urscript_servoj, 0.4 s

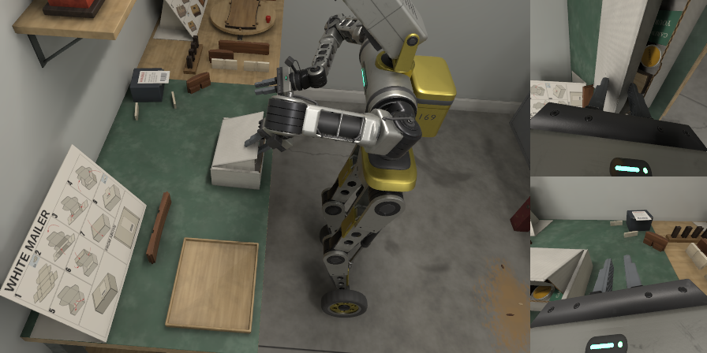R joints 32 62 -73 141 -26 -76 74, 418 -197 145, 95 1 -31, 8 -97 22, 20. L joints 110 14 -132 130 38 -74 42, 415 64 120, 71 -3 -70, -70 2 -71, 35. Torso joints 472. Base. Camera 352 977 1082, 1 -64 -77, -100 -6 4
servoj([0.5514, 1.0743, -1.2743, 2.4669, -0.4521, -1.3247, 1.2892]) # right
rq_move(208) # right
servoj([1.9249, 0.2456, -2.2976, 2.2715, 0.6634, -1.2920, 0.7272]) # left
rq_move(174) # left
set_torso([0.472])
set_base([0.000, 0.000, 0.0000])

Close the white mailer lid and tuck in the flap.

servoj([1.9230, 0.2470, -2.2989, 2.2723, 0.6621, -1.2910, 0.7267]) # left
rq_move(172) # left
